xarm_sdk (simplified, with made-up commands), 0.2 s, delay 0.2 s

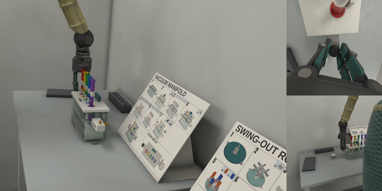R 679 -87 133, -1 0 -100, -88 48 1, 27. Camera 124 -1520 576, 51 82 -28, 86 -50 10
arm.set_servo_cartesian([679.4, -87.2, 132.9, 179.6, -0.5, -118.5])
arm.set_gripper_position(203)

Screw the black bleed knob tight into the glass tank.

arm.set_servo_cartesian([680.0, -86.0, 132.7, 180.0, -0.1, -107.1])
arm.set_gripper_position(317)
